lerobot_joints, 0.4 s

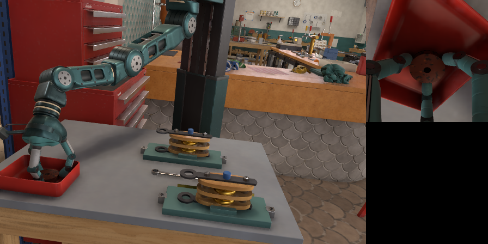R joints -7 62 29 21 -56 147, 714 114 870, 0 0 -100, -83 -56 0, 53, tips 0 -35 152, 31 18 152, -30 17 153. Torso joints 626. Base. Camera 1049 779 1277, -76 -56 -33, -62 78 10
{"j1.pos": -7.3, "j2.pos": 62.1, "j3.pos": 28.5, "j4.pos": 20.8, "j5.pos": -55.6, "j6.pos": 146.7, "grip.pos": 36, "thumb_x.pos": 0.0, "thumb_y.pos": -34.8, "thumb_z.pos": 152.2, "index_x.pos": 30.6, "index_y.pos": 17.7, "index_z.pos": 152.5, "middle_x.pos": -29.8, "middle_y.pos": 17.2, "middle_z.pos": 152.5, "t1.pos": 626.2, "forward.pos": 0.0, "left.pos": 0.0, "turn_left.pos": 0.0}

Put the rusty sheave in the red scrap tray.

{"j1.pos": -7.3, "j2.pos": 62.0, "j3.pos": 28.7, "j4.pos": 20.8, "j5.pos": -55.7, "j6.pos": 146.7, "grip.pos": 41, "thumb_x.pos": 0.0, "thumb_y.pos": -37.8, "thumb_z.pos": 152.2, "index_x.pos": 33.9, "index_y.pos": 18.9, "index_z.pos": 152.4, "middle_x.pos": -32.7, "middle_y.pos": 19.0, "middle_z.pos": 152.4, "t1.pos": 626.2, "forward.pos": 0.1, "left.pos": 0.0, "turn_left.pos": 0.0}
